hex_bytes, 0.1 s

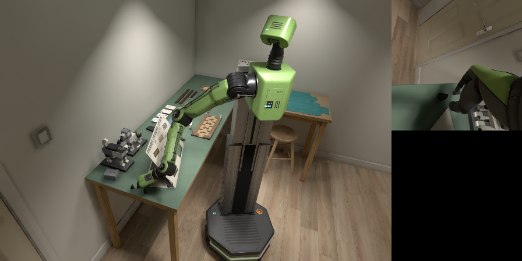R -270 1016 919, -27 85 45, -91 -6 -42, 16, tips 15 25 124, 15 69 125, 6 43 74, -10 41 66. Base. Camera 1072, 1 57 82, 100 -2 0

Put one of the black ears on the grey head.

8427F98498447D57E3D47800800800800800800800800800800800800800800800
